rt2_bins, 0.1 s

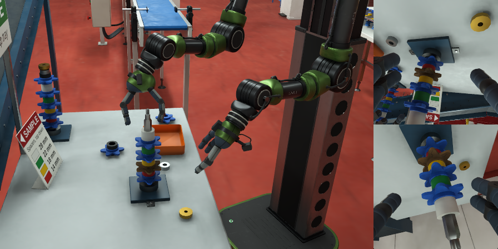R 650 24 216, 17 54 -82, -88 46 12, 83, tips 0 -51 146, 12 50 147, -12 49 147. L 555 226 163, 36 -44 -82, 65 75 -12, 83, tips 0 51 145, 12 -50 147, -12 -49 147. Base. Camera 1108 1103 809, -44 -77 -46, -88 48 3

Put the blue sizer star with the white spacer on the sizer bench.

0 132 139 125 128 128 128 85 128 128 128 128 128 128 128 128 128 128 128 128 128 128 128 86 128 128 128 128 128 128 128 128 128 128 128 128
